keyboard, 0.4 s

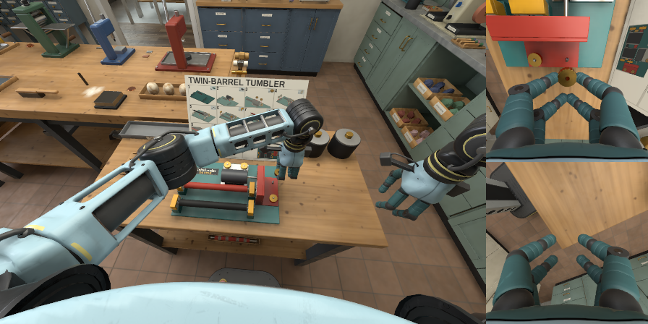R 360 405 175, 0 100 1, 53 0 85, 30, tips 18 -23 131, 19 23 131, -19 23 131, -19 -23 131. L 135 488 308, 0 100 -2, 8 2 100, 20, tips 18 18 131, 19 -18 130, -19 -6 130, -19 6 130. Base. Camera 581, 0 81 58, 100 0 0

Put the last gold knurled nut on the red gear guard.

R> x1 L> a11 f31 s2 i2 x15
